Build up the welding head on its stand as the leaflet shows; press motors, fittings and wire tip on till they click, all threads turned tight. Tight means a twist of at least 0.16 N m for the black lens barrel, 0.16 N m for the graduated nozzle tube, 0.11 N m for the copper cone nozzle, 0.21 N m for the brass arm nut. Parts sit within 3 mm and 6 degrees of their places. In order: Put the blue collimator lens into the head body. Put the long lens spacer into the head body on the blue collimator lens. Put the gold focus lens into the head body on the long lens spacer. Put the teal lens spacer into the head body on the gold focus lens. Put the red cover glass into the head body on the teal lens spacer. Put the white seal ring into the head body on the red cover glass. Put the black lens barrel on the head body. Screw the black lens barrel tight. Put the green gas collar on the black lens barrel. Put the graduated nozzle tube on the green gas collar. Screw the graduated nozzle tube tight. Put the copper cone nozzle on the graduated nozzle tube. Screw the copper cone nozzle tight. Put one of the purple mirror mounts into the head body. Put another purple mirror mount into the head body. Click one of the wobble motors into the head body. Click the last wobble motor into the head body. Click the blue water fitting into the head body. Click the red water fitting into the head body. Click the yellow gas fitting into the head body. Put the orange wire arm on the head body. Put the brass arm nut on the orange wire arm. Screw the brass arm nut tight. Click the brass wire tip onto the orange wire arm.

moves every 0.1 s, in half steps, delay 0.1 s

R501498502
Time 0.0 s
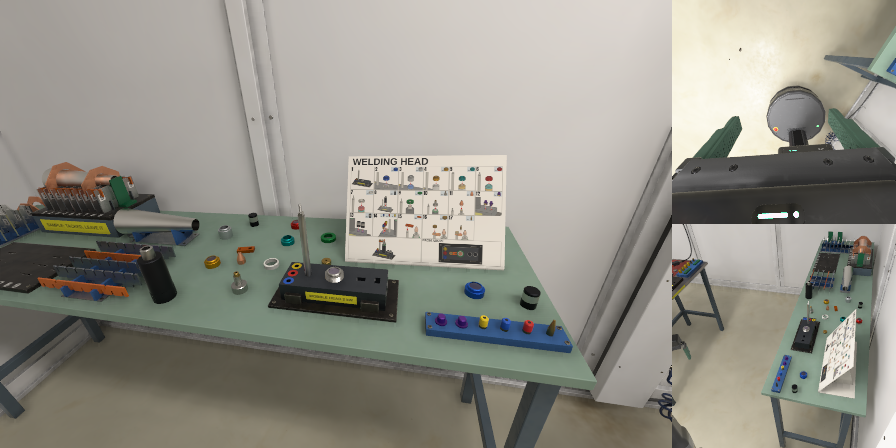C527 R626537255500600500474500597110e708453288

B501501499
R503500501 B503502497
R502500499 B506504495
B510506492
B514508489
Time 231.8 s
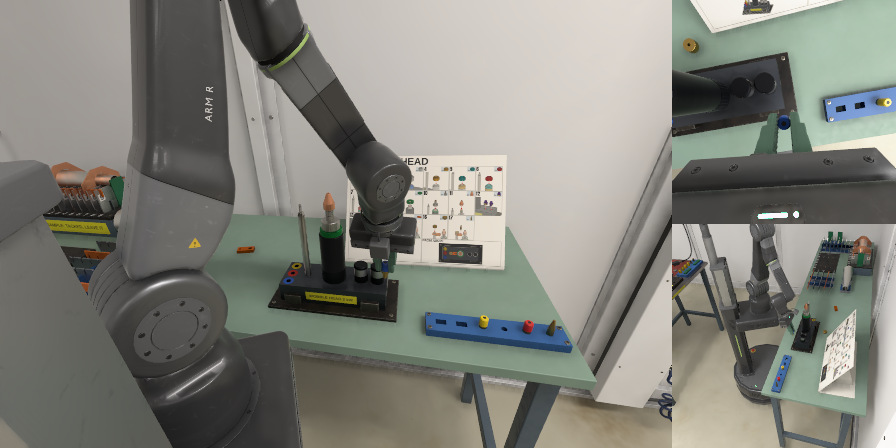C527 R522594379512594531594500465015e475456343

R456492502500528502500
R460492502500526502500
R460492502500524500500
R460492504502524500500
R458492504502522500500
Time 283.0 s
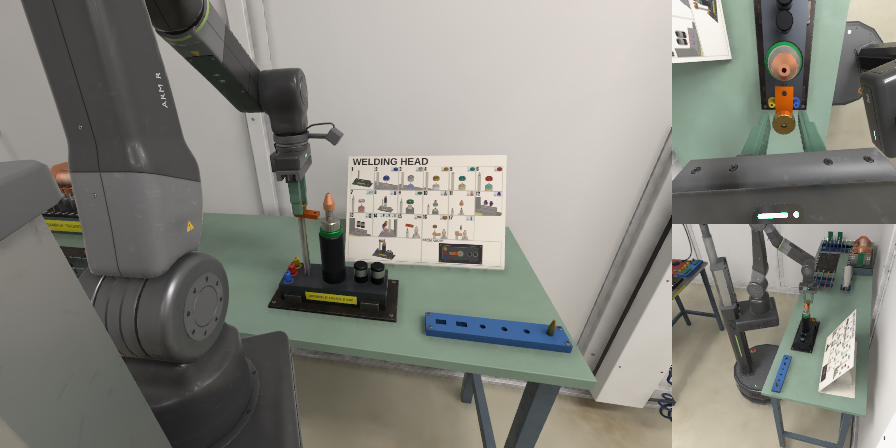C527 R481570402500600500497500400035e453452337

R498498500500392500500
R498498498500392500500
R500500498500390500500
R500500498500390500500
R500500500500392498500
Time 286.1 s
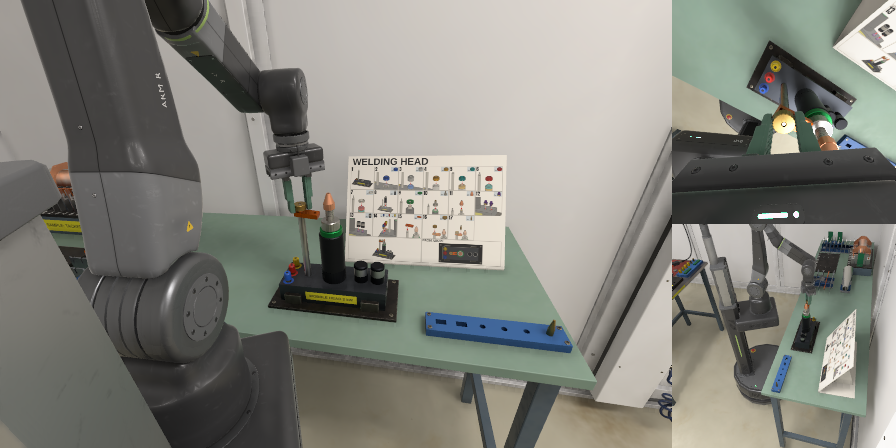C527 R481570402500600500595500530027e453452337

R500500500500610500500
R500500500500608500500
R500500500500608500500
R500500500500610500500
R500500500500610500500
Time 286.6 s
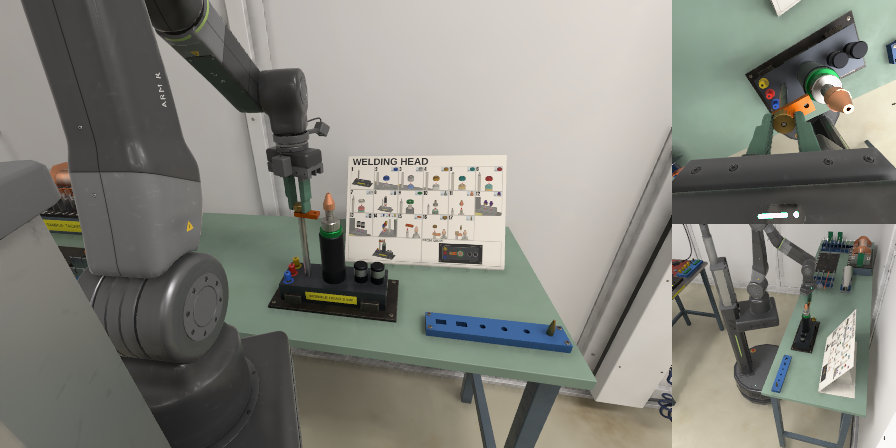C527 R481570402500600500574500433027e453452337

R500500500500608500500
R502500500500608500500
R502500500500608500500
R502500500500610500500
R502500500500610500500
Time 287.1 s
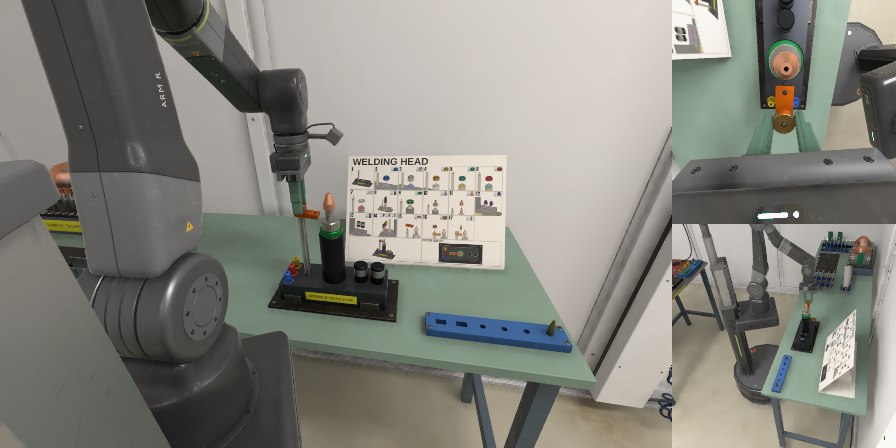C527 R480570402500600500479500402027e453452337

R502500500500608500500
R502500498500608500500
R502500498500606500500
R502500498500590500500
R502500498500568500500
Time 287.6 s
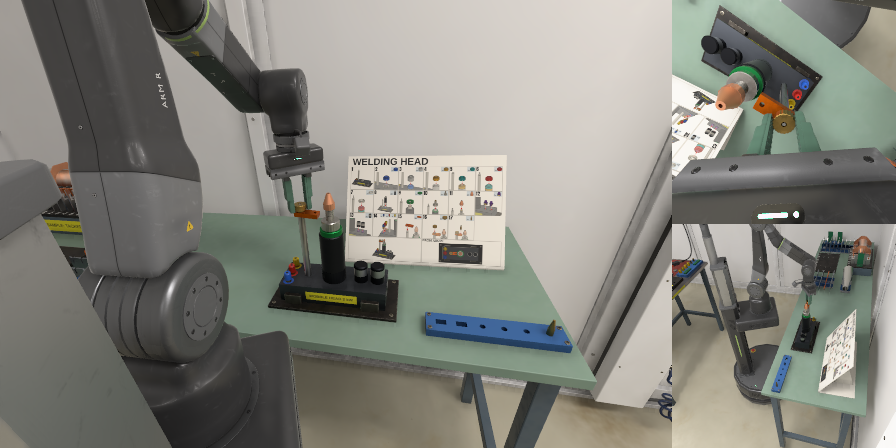C527 R481570402500600500406500466027e453452337

R500500498500544500500
R500500498500526500500
R500500498500512500500
hold
hold
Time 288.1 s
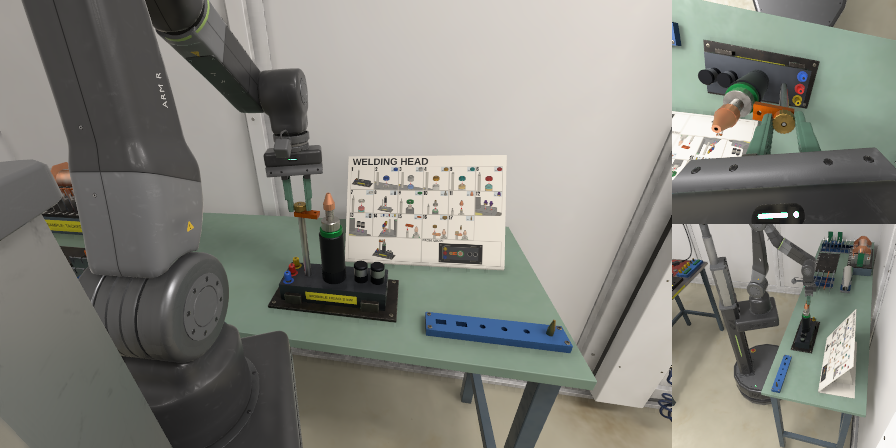C527 R481570402500600500400500497027e453452337

R500500498500500500510
R500500498500500500508
hold
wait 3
R500498500500496500500
R500498500500476500500
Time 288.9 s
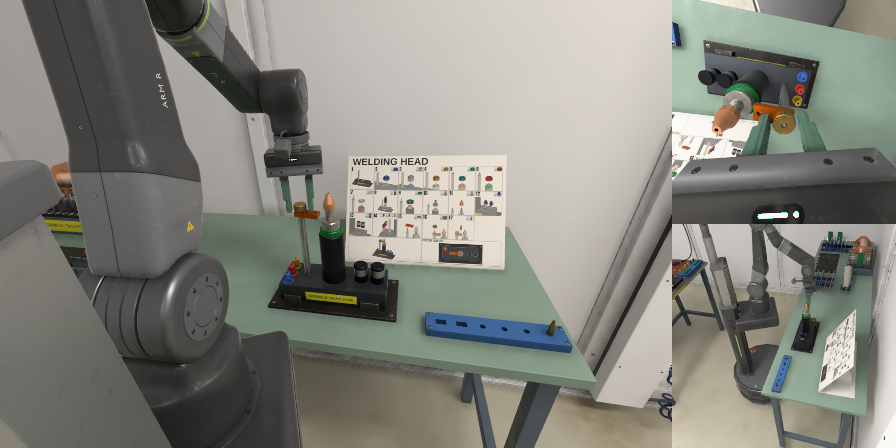C527 R481570402500600500400500496035e453452337

R500500498500450500500
R500500498500422500500
R500500498500402500500
R500500500500394500500
R498500500500390500500
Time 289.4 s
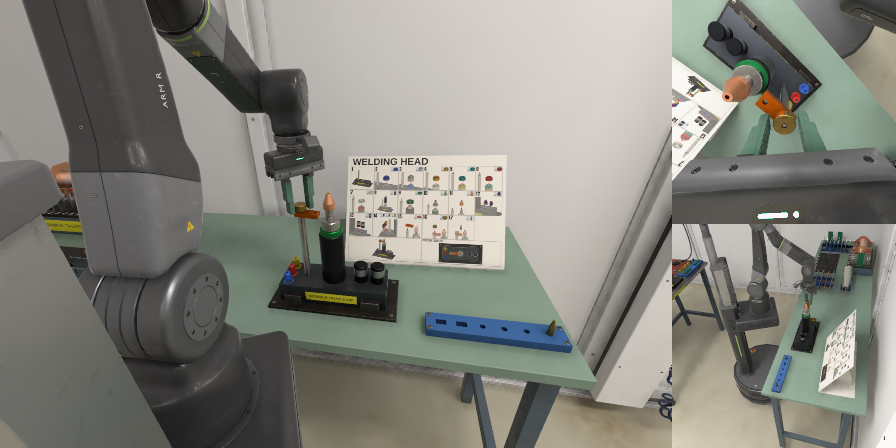C527 R481570402500600500424500435035e453452337

R498498500500390500500
R500498498500392500500
R500500498500392500500
R500500498500392500500
R500500498500390500500
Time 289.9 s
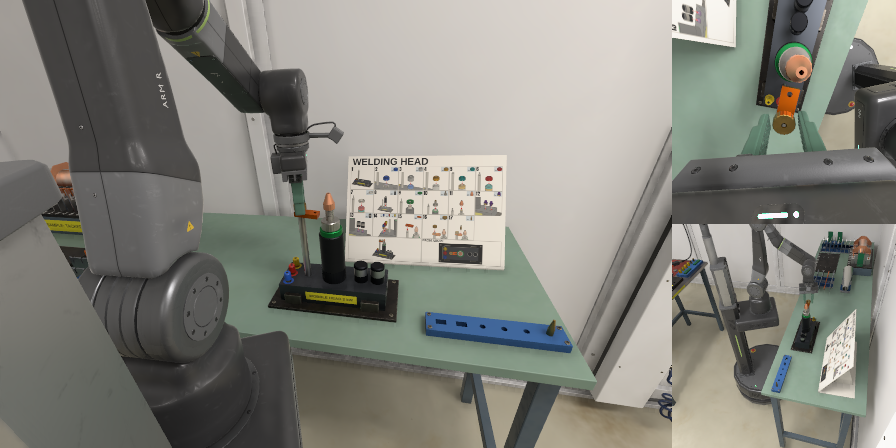C527 R481570402500600500518500402035e453452337

R500498498500390500500
R498498500500392500500
R498500500500392500500
R500500500500392500500
R500500498500392500500
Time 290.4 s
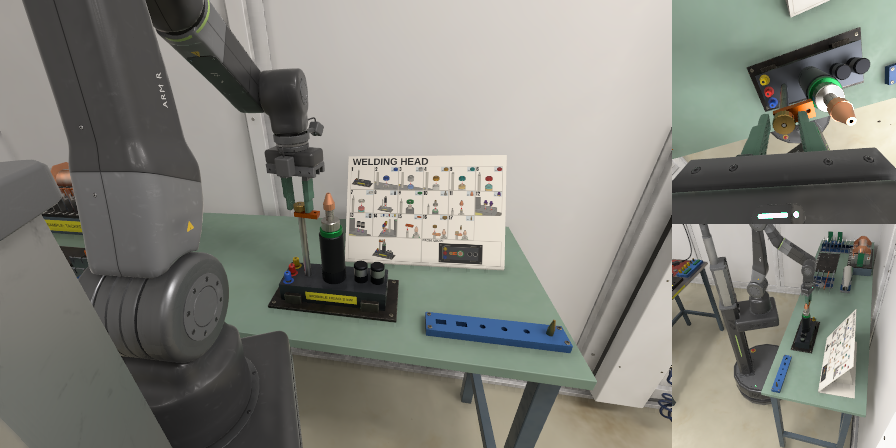C527 R481570402500600500594500466035e453452337

R500500498500390500500
R500500498500390500500
R500498500500392500500
R500498500502392500500
R500500498502392500500
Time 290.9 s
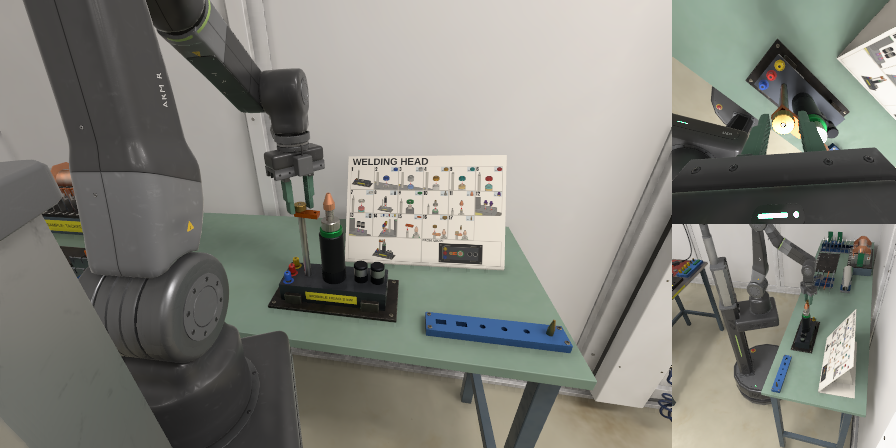C527 R481570402500600500576500565035e453452338

R498500498500394498500
R498498500500410498500
R500500500500432500500
R500500498500456500500
R500500498500474500481
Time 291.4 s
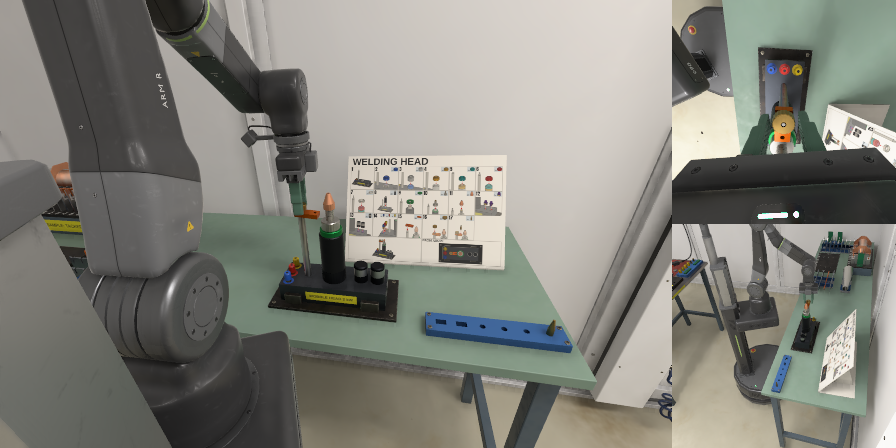C527 R481570402500600500504500600035e453452337

hold
R500498500500498500500
hold
hold
hold
R498498498500504500500
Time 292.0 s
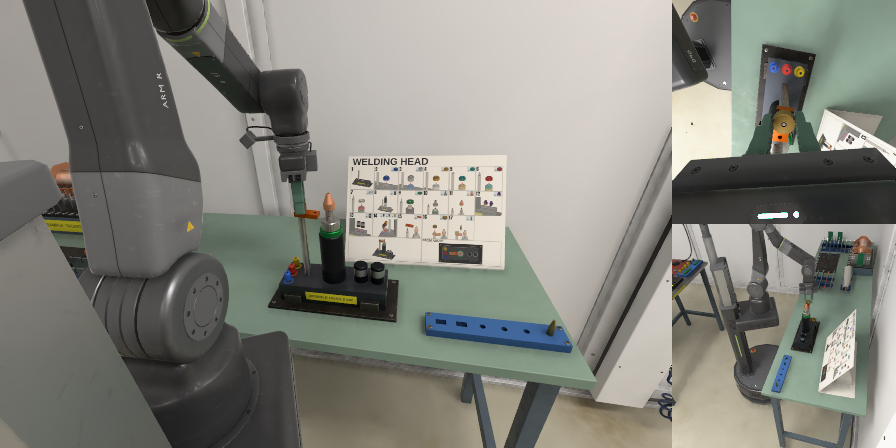C527 R481570402500600500496500600027e453452337

R498498498500524500500
R498498498500550500500
R498498500500578500500
R498498500500598500500
R498498500502608500500
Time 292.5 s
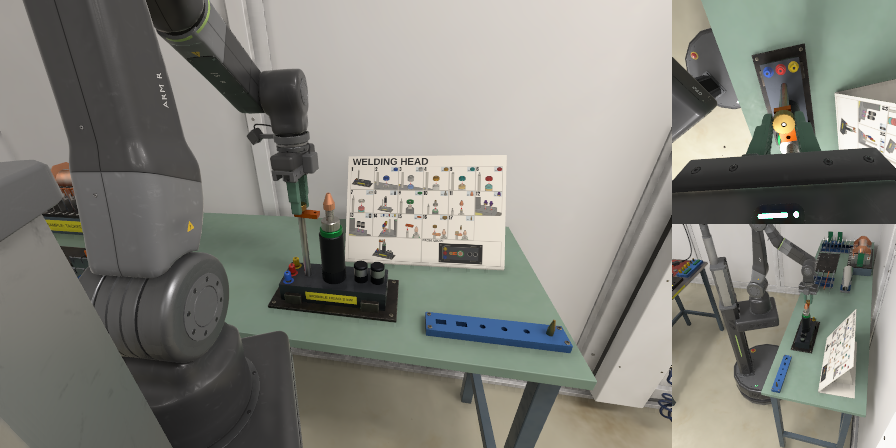C527 R481570402500600500542500591027e453452337

R500498500502610500500
R500498500500608500500
R500500500500608500500
R500500500500610500500
R500500500500610500500
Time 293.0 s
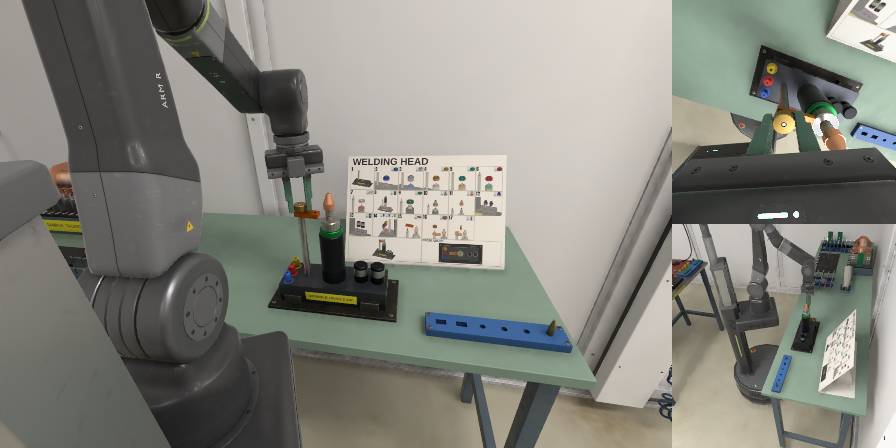C527 R481570402500600500600500510027e453452337

R500500500500608500500
R500500500500608500500
R500500500500608500500
R500500500500610500500
R502500500500610500500
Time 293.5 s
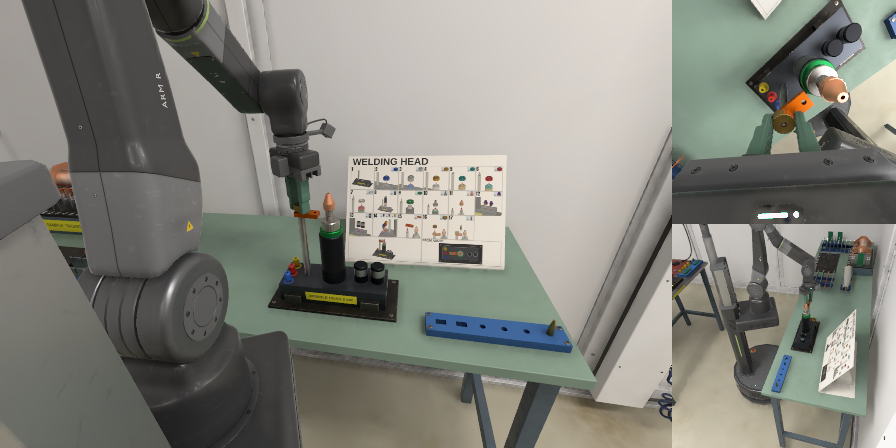C527 R481570402500600500558500419027e453452337

R502500500500608500500
R502500500500608500500
R502500500500610500500
R502500500500610500500
R502500500500608500500
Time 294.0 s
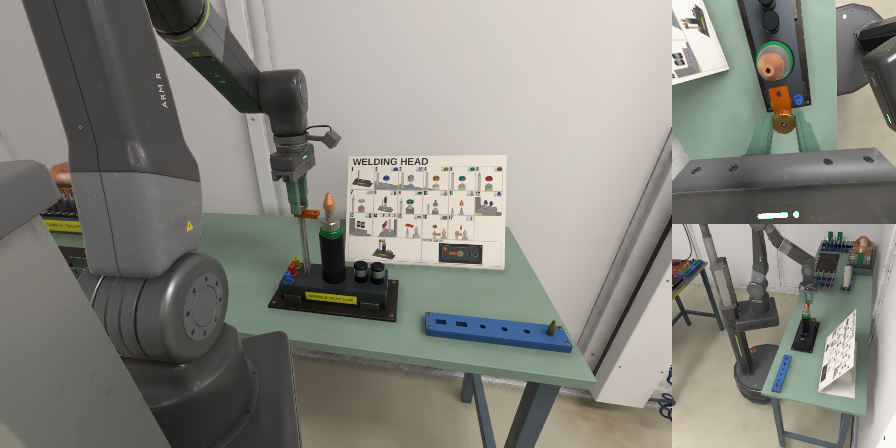C527 R480570402500600500459500409027e453452337

R502500498500608500500
R502500498500606500500
R502500498500590500500
R502500498500568500500
R502500498500544500500
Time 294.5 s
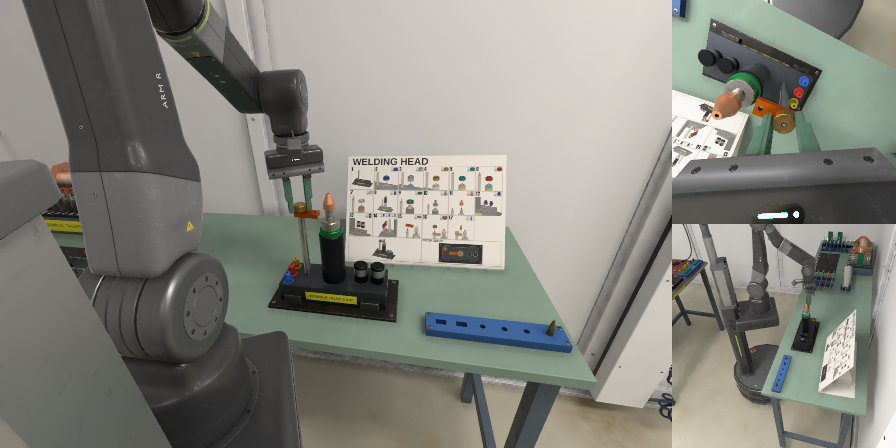C527 R481570402500600500402500479027e453452337

R500500498500526500500
R500500498500512500500
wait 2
R500500498500500500510
R500500498500500500508
hold
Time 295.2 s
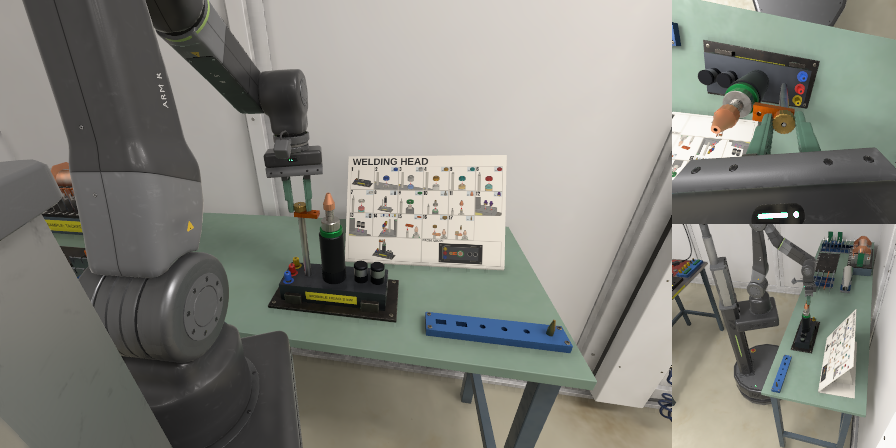C527 R481570402500600500400500497027e453452337

hold
hold
hold
R500498500500486500500
R500498500500462500500
R500500498500436500500
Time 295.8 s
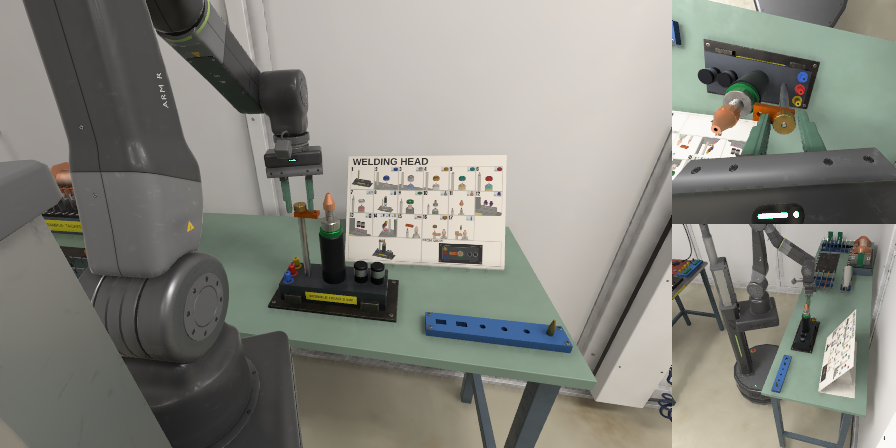C527 R481570402500600500400500492035e453452337

R500500498500412500500
R500500498500396500500
R500498500500392500500
R498498500500392500500
R498500498500390500500
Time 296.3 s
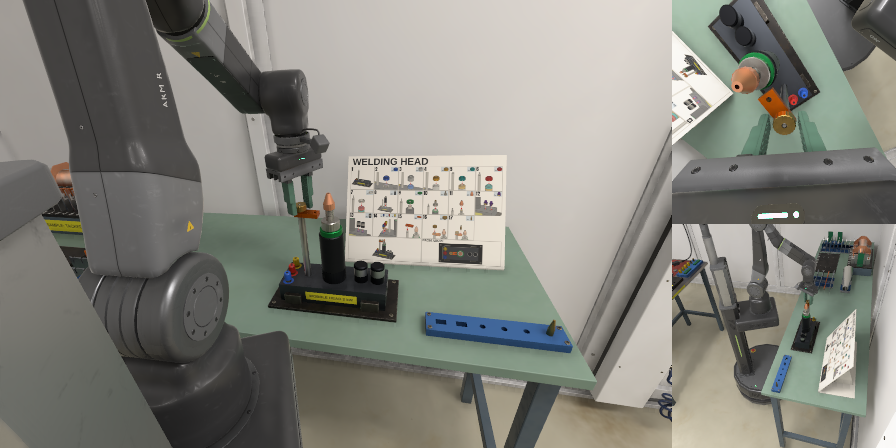C527 R481570402500600500439500421035e453452338

R500500498500390500500
R500500498500392500500
R500500500500392500500
R500498500500392500500
R500498498500392500500
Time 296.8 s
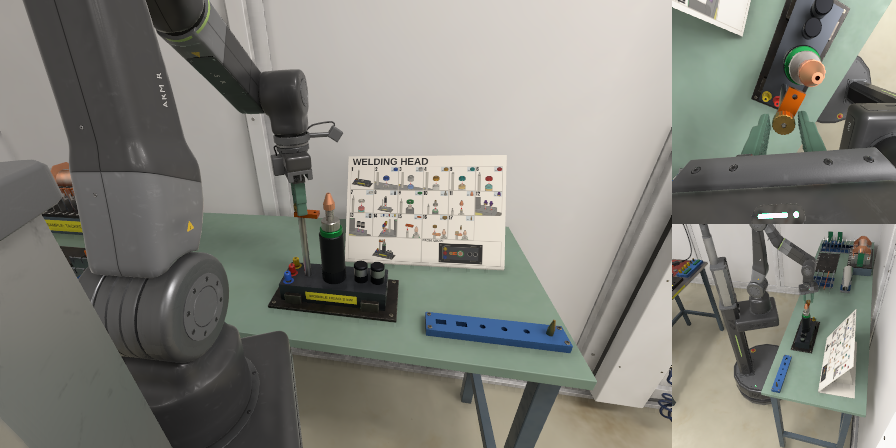C527 R481570402500600500538500408035e453452338

R500500498500390500500
R498500498500390500500
R498500500500392500500
R500500500500392500500
R500498500500392500500
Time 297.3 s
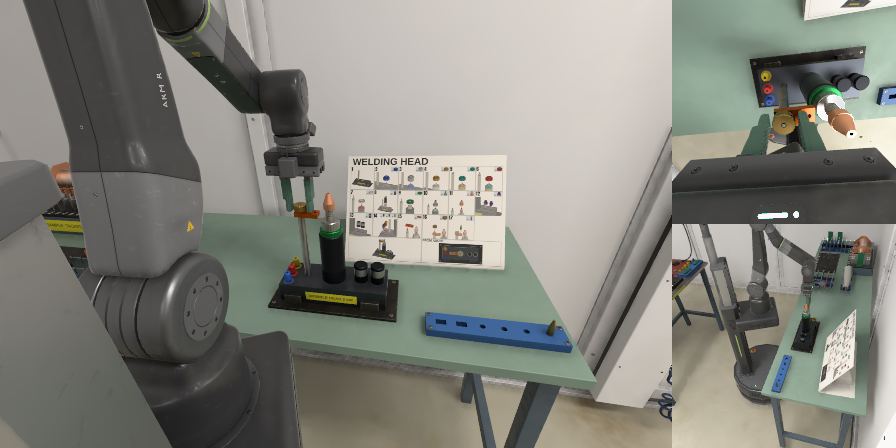C527 R481570402500600500599500487035e453452338

R500498498500392500500
R500500498502390500500
R500500498502390500500
R500498498500392498500
R498500500500402498500
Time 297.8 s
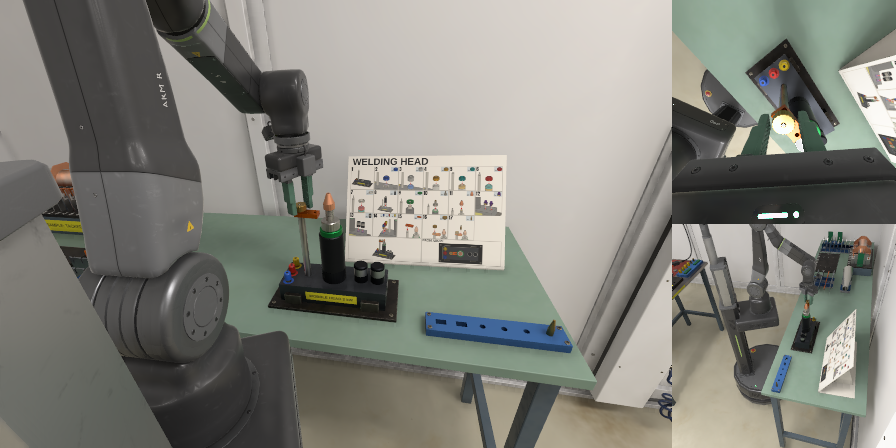C527 R481570402500600500561500579035e453452337

R498500500500420500500
R500500498500444500500
R500498498500466500500
R500498498500482500481
R500500500
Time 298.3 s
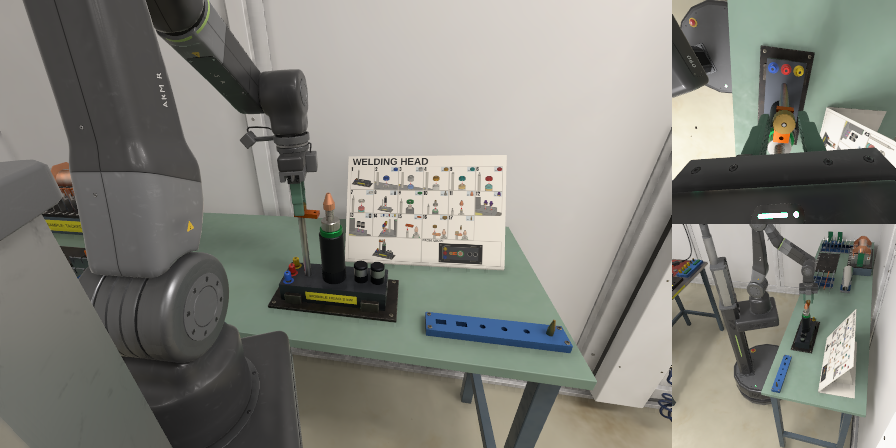C527 R481570402500600500499500600035e453452337

hold
hold
hold
hold
R498498498500514500500
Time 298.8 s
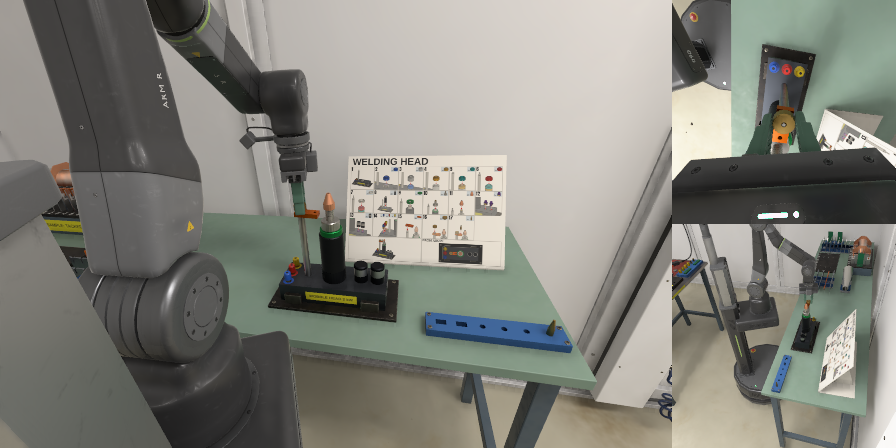C527 R481570402500600500496500600027e453452338

R498498498500536500500
R498498498500562500500
R498498500500588500500
R498498500500600500500
R498498500500604500500
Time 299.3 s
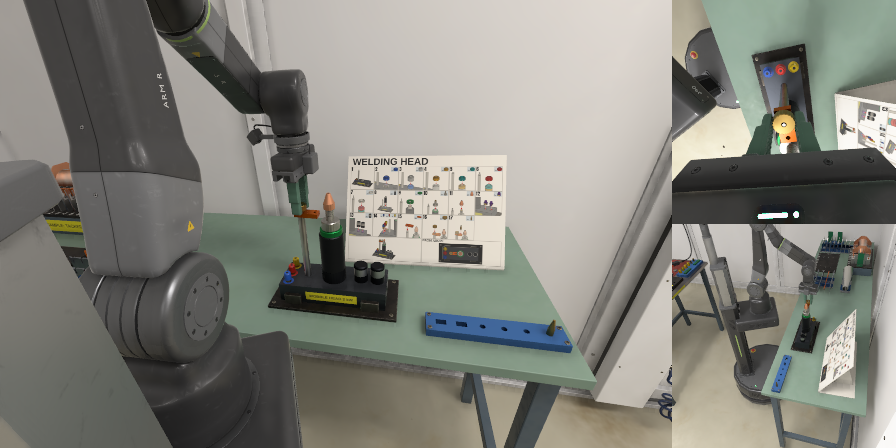C527 R481570402500600500541500591027e453452338

R498498500500604500500
R500498500500604500500
R500498500500606500500
R500500500500606500500
R500500500500604500500
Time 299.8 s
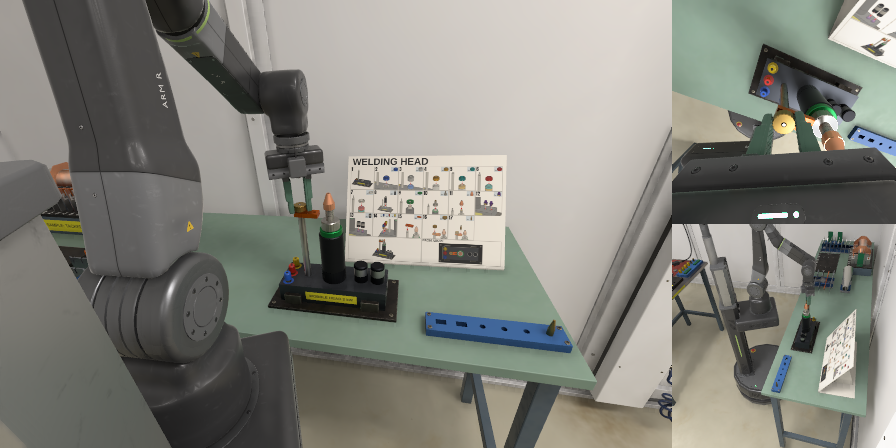C527 R481570402500600500599500514027e453452338

R500500502500604500500
R500500502500604500500
R500500502500604500500
R500500500500604500500
R502500500500606500500
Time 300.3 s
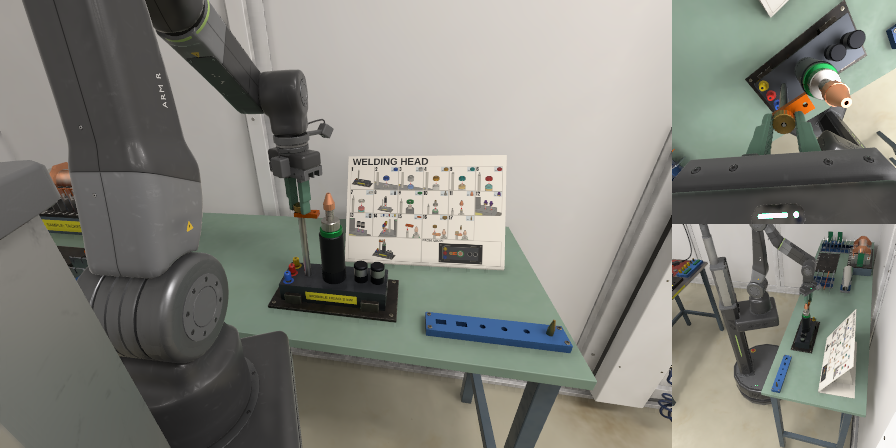C527 R480571402500600500566500425027e453452338

R502500500500606500500
R502500500500604498500
R502500500500604498500
R502500500500604500500
R502500500500598500500
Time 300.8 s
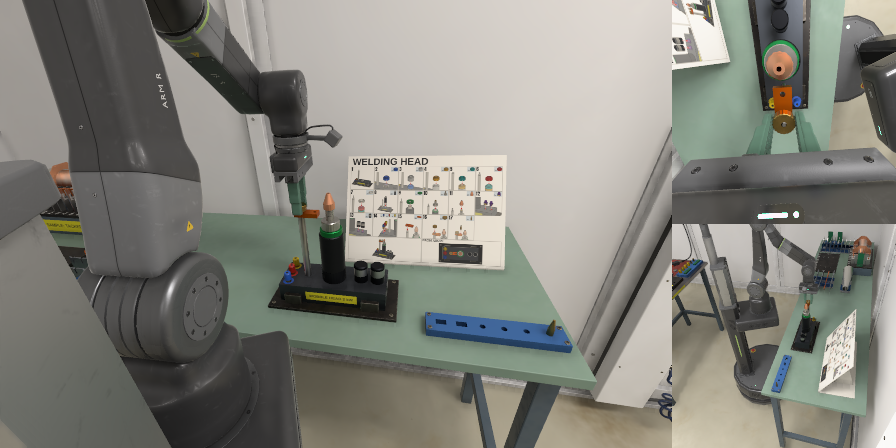C527 R480571402500600500471500404027e453452338

R502500498500588500500
R502500498500576500500
R502500498500562500500
R502500498500550500500
R500500498500542500500
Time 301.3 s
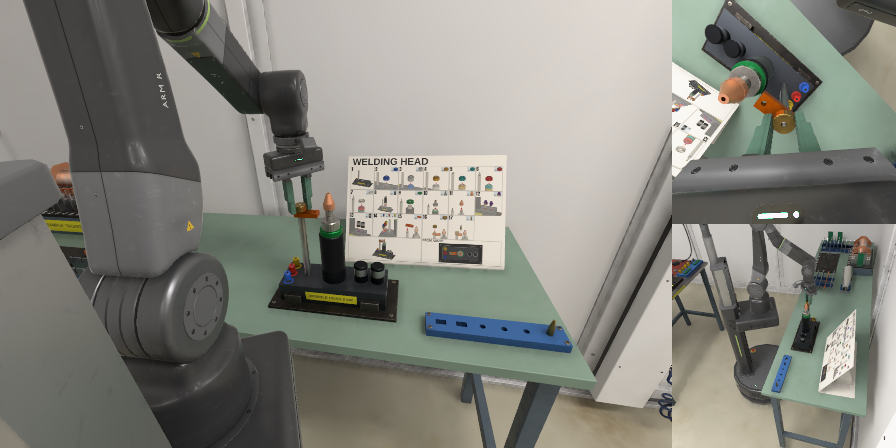C527 R481571402500600500412500452027e453452338

R500500500500528500500
R500500500500512500500
hold
hold
R500500500500516500500
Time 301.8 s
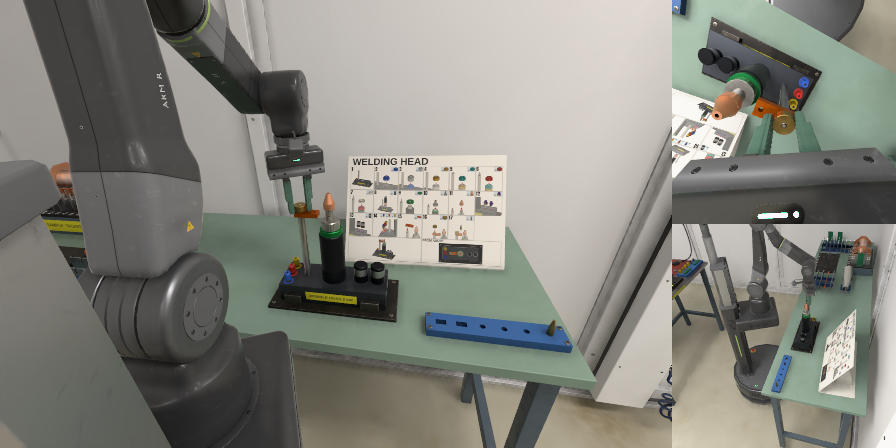C527 R481571402500600500404500471027e453452338

R500500500500530500500
R500498500500522500500
hold
hold
R500498500500514498500
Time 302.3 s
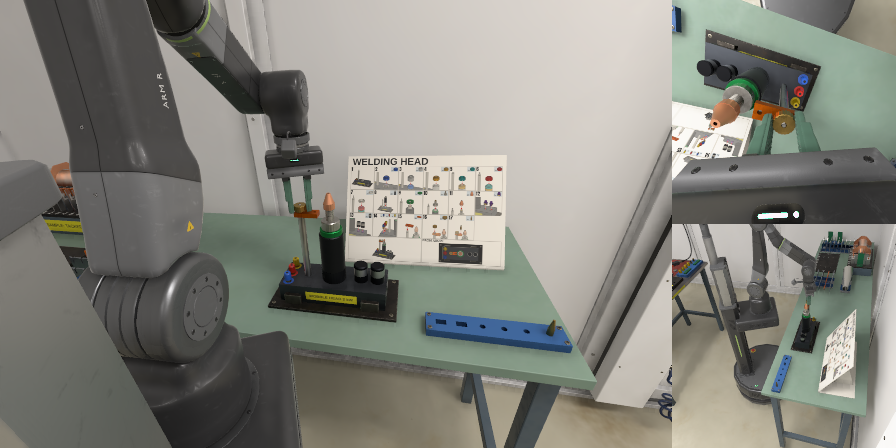C527 R481571402500600500401500485027e453452338

R500498500500524500500
R500498498502518500500
hold
hold
R500500498498502500510
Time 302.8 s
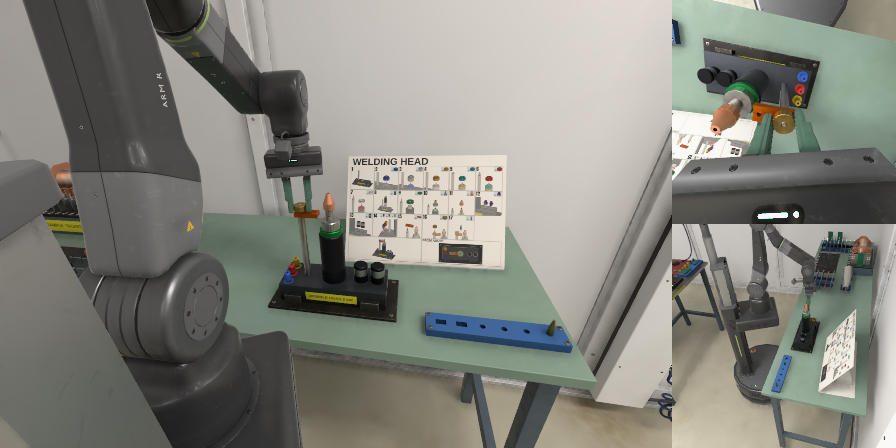C527 R481571402500600501400500495027e453452337

hold
R500500498500502500500
hold
R500496498
R500484500
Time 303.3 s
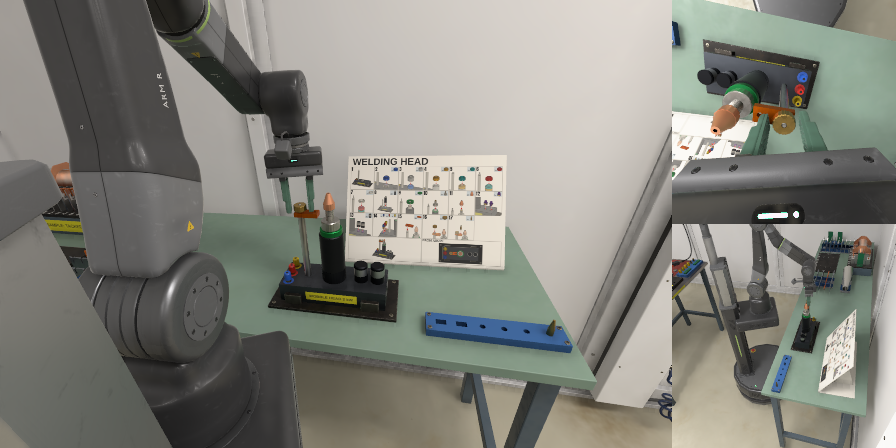C527 R481571402500600500400500496037e453452338

R502468500500500500488
R507448497500498500500
R519436492500494500500
R548442483500484500500
R577458477500476500500
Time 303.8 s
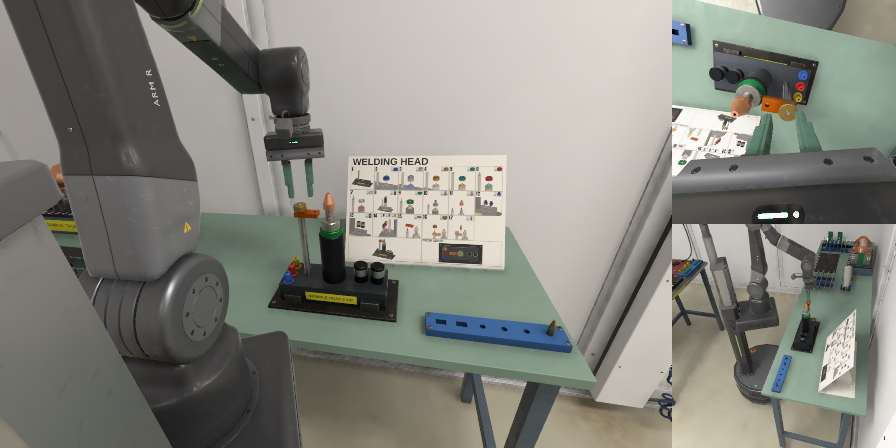C527 R483560402500600500400500494025e452451330

R593478474500470498500
R601496473500466498500
R602508470498466498500
R602516470498468498500
R600522471500468498500
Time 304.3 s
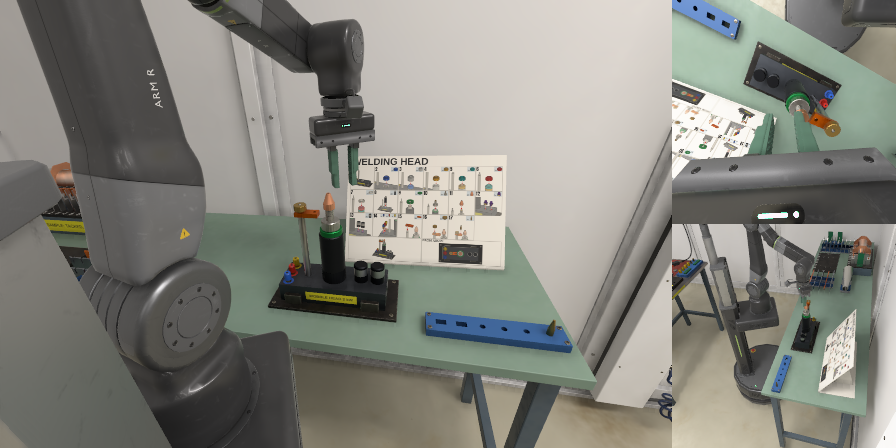C527 R508555394500600500406500466025e456451332

R600526469500468498500
R598530467500468498500
R596536468500468498500
R592544468500470498500
R590550469500472498500
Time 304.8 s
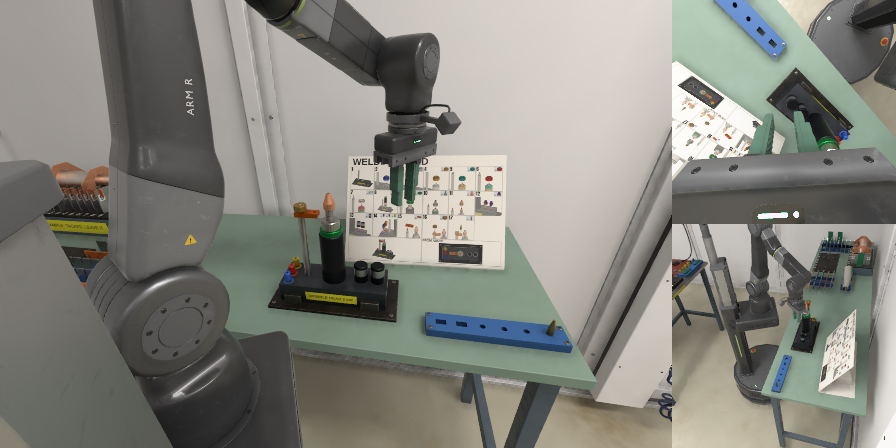C527 R535562385500600500420500440025e470454340

R587554467500472500500
R585554465500474500500
R585554465500474498500
R585554465500474498500
R585554463500474498500
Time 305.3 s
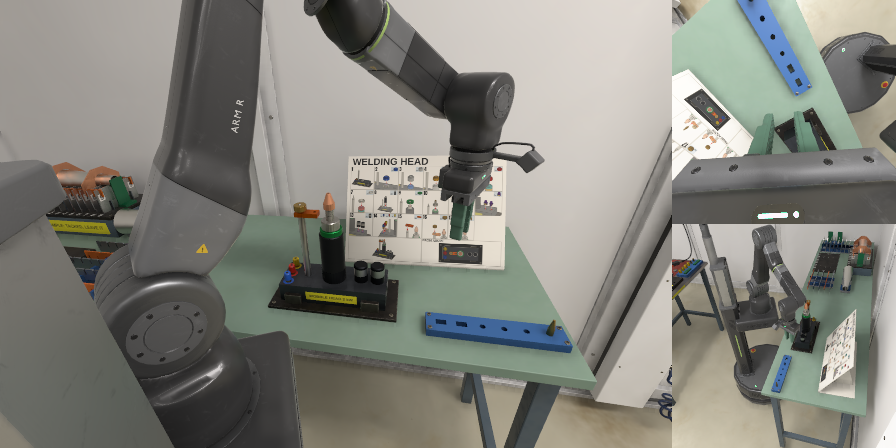C527 R559577375499600501439500421025e491462347

R585554463500474498500
R585552463500474498500
R583554466500474498500
R581554466500474498500
R579554467500476498500
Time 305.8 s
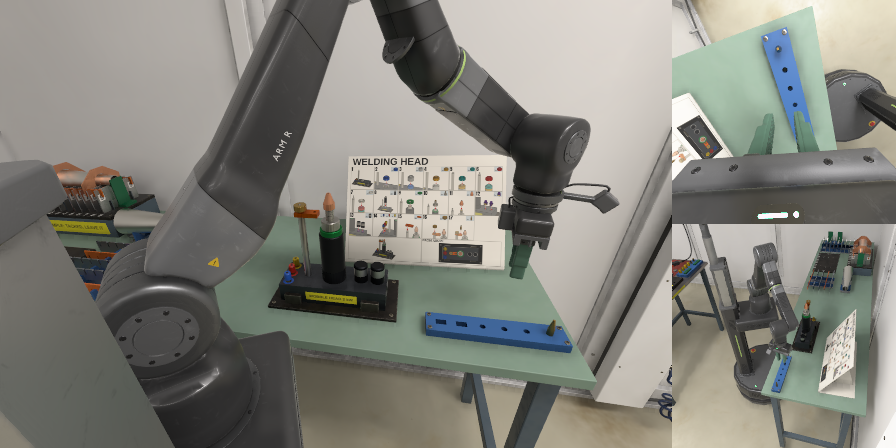C527 R583592364499600500460500408025e512475349

R568552471500480498500
R553546478500484498500
R530534486500490498500
R511524494
R502510500500498500500
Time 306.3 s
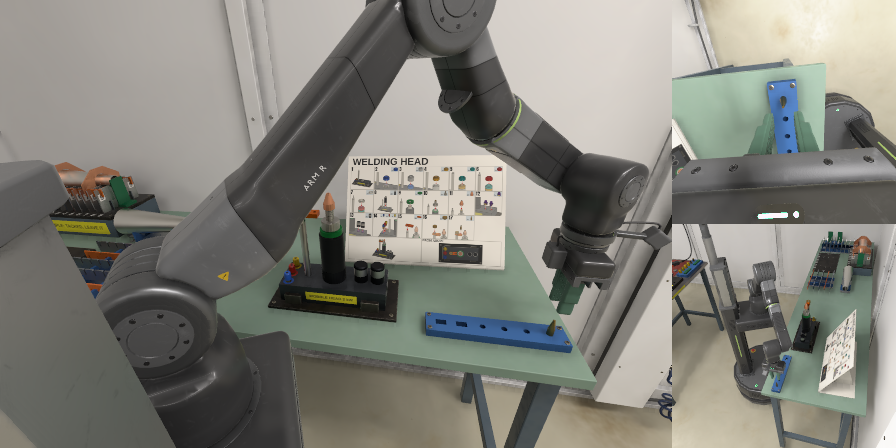C527 R600605357500600500477500403025e527489348

hold
R498498500
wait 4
R496498501
hold
hold
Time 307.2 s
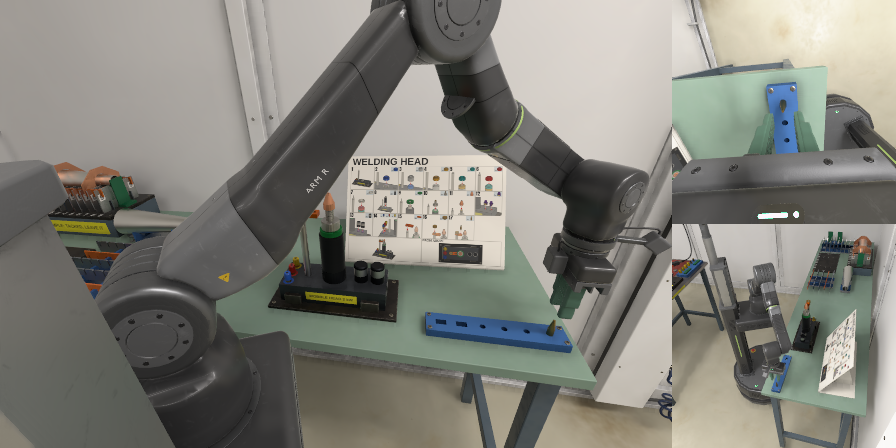C527 R600607357500600500478500402025e528490348

hold
R498512502
R498524502
R498536502
R498544500
R498546500
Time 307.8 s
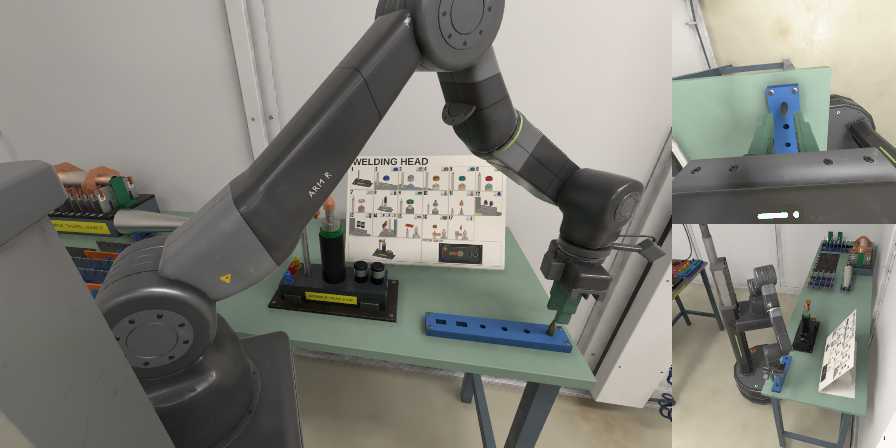C527 R600612357500600500478500402025e530493349

R498540500
R498528500
R498516498
R498506498
hold
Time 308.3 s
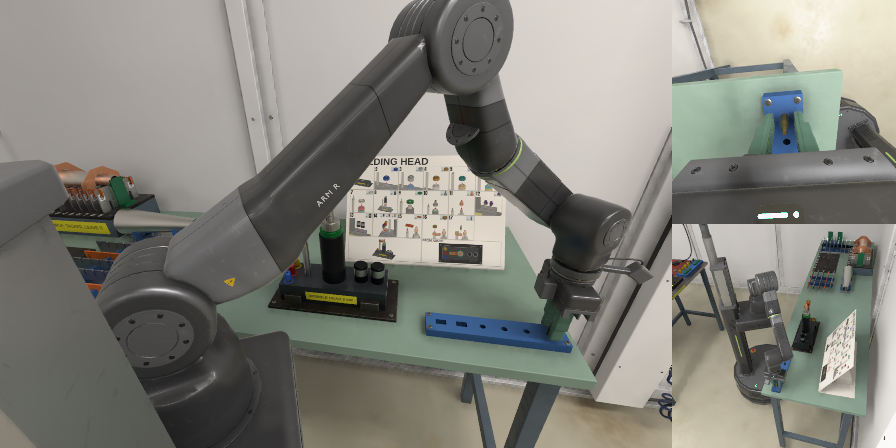C527 R600621357500600500478500402025e534498350

R498500500500500498476
hold
R498498500
hold
hold
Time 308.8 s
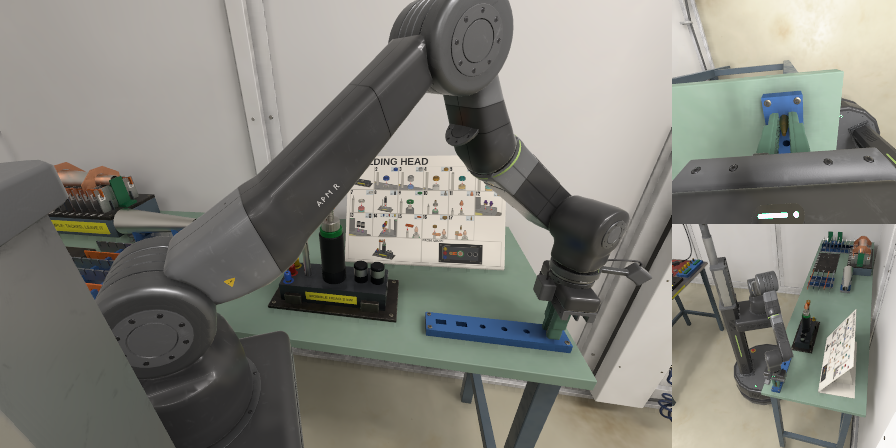C527 R600622357500600500478500402011e534498350

R498498500
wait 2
R498484500
R496466501
R489456504
R476452511
R451444522
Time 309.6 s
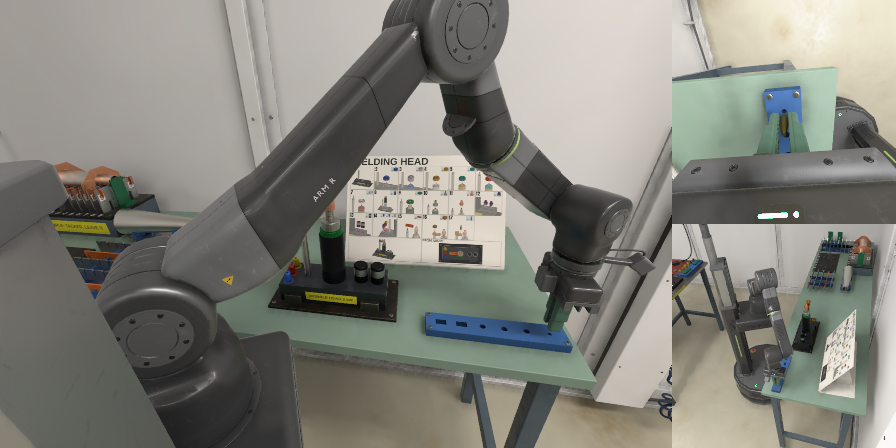C527 R599616358501600500478500402011e531494350

R430436530
R421434533
R419436536500500502500
R417438536
R415438537
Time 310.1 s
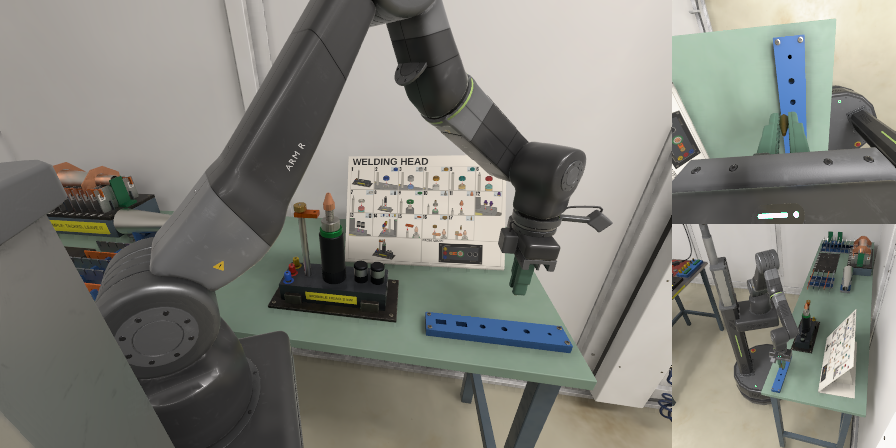C527 R582599366501600500478500402011e514478351

R417438536
R417438536
R417438536
R417438536
R417438536
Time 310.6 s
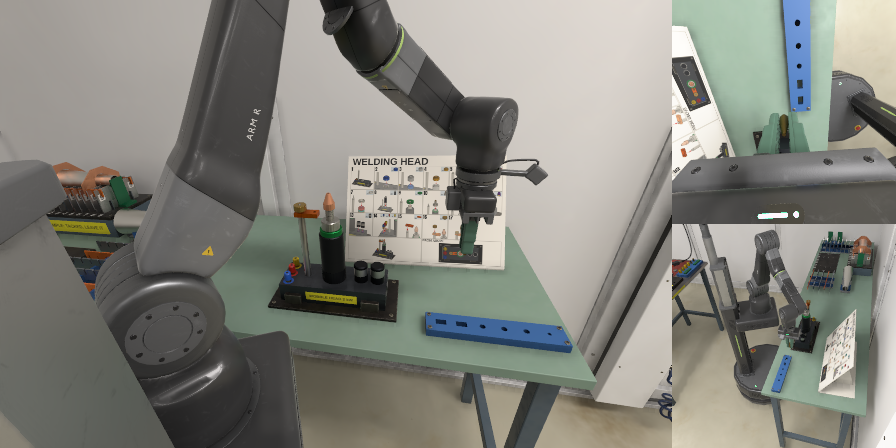C527 R559582377501600500478500402011e493464350

R415438535
R410442531
R408448530
R408450528
R405452526
